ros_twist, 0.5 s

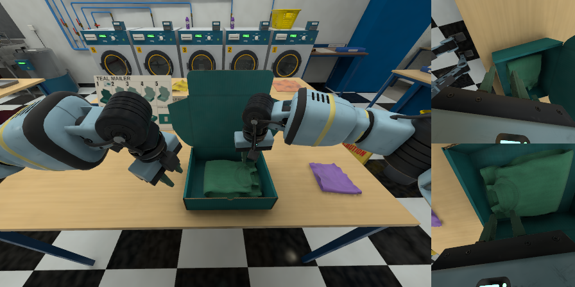R 539 -123 124, 11 -7 -99, -1 100 -7, 29. L 427 115 180, 15 -15 -98, 89 -41 20, 33. Base. Head 0 42. Camera 191 0 514, 74 0 -67, 0 -100 0

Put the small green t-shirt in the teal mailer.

right_twist: {linear: {x: -0.011, y: -0.001, z: -0.024}, angular: {x: -0.04, y: 0.05, z: -0.02}}
right_gripper: {position: 0.032}
left_twist: {linear: {x: 0.005, y: 0.068, z: -0.001}, angular: {x: -0.16, y: 0.16, z: 0.41}}
left_gripper: {position: 0.037}
cmd_vel: {linear: {x: 0.000, y: 0.000}, angular: {z: 0.000}}
head: {pan: 0.00, tilt: 0.00}
